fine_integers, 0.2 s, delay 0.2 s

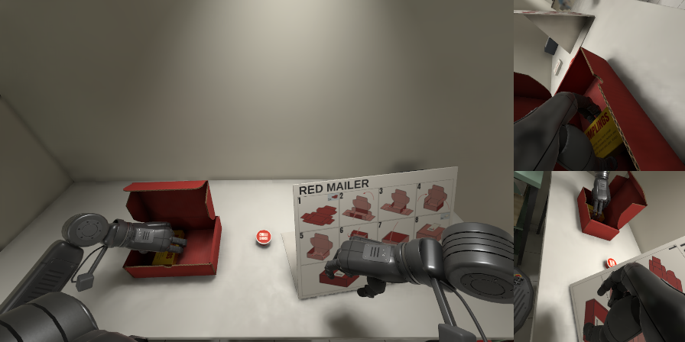R 304 -74 952, 1 0 -100, 18 98 1, 29, tips 15 16 124, 15 77 125, 6 43 74, -9 40 66, -21 39 60. L 261 398 843, 31 13 -94, -40 92 0, 57, tips 15 -10 124, 24 -81 125, 6 -82 125, -10 -41 56, -22 -42 51. Base. Head 22 38. Camera 90 33 1392, 71 30 -64, 38 -93 -1
30362,-7380,95247,2759,31233,80,2883,1509,1631,12408,1483,7696,12498,617,4333,7438,-948,3984,6596,-2129,3869,5967,26054,39774,84314,-5743,27384,967,5656,1480,-983,12427,2370,-8122,12519,615,-8157,12519,-1013,-4143,5619,-2181,-4182,5131,0,0,0,3859,6611

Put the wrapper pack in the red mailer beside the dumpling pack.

30366,-7356,95251,2759,31240,71,2855,1519,1608,12409,1483,7698,12497,617,4341,7476,-950,3989,6603,-2115,3860,5963,26072,39817,84286,-5740,27392,965,6860,1482,-475,12428,2374,-8791,12520,617,-8823,12519,-1011,-4138,6089,-2135,-4066,5542,-16,-4,2,3864,6604
